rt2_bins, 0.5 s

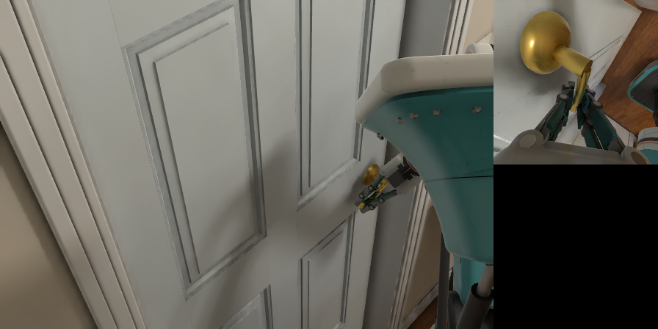R 472 -284 921, 45 46 -77, -87 1 -50, 13. Camera -86 576 1996, 56 -47 -68, -69 -72 -7

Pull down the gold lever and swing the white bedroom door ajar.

0 128 123 112 74 128 128 254
